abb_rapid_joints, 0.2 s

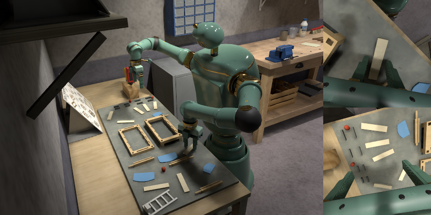R joints 138 64 -109 115 -111 117 -170, 457 -314 199, 1 0 -100, 0 100 0, 110. L joints 112 53 -111 134 -123 91 -98, 389 201 32, 0 0 -100, -46 89 0, 38. Torso joints 214. Base. Camera 852 991 763, -33 -81 -48, -91 41 -7
T_ROB_R: MoveAbsJ [137.6,64.1,-108.6,114.5,-111.4,116.5,-170.2], vmax, fine, tool0;
T_ROB_R: g_MoveTo 110.0;
T_ROB_L: MoveAbsJ [112.4,52.5,-111.0,133.9,-123.1,90.7,-98.3], vmax, fine, tool0;
T_ROB_L: g_MoveTo 38.0;
Set_torso [214.2];
Set_base [0.0,0.0,0.0];

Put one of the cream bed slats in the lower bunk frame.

T_ROB_L: MoveAbsJ [111.5,52.5,-111.5,133.9,-124.2,90.0,-97.8], vmax, fine, tool0;
Set_base [-0.1,0.0,0.0];
